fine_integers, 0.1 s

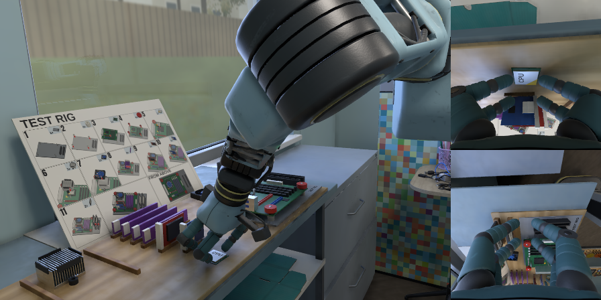R 506 -172 135, 0 13 -99, -100 2 0, 17, tips 19 -17 131, 19 16 132, -19 17 131, -19 -17 131. L 384 305 14, 44 -2 -90, 7 100 1, 32, tips 19 24 109, 19 -24 109, -19 -24 109, -19 24 109. Base. Camera -5 783 342, 56 -80 -22, -82 -56 -5
50601,-17219,13470,-21268,21791,1455,1715,1850,-1698,13064,1857,1637,13160,-1857,1716,13124,-1857,-1704,13125,38367,30499,1445,963,26859,-128,3198,1855,2396,10903,1857,-2422,10930,-1857,-2395,10914,-1857,2435,10929,0,0,0

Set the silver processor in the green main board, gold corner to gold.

50594,-17218,13470,-21272,21794,1450,1687,1840,-1641,13146,1857,1600,13094,-1857,1759,13133,-1857,-1695,13130,38367,30485,1453,966,26857,-126,2400,1855,1897,10914,1857,-1977,10939,-1857,-1903,10924,-1857,1988,10939,-2,6,2
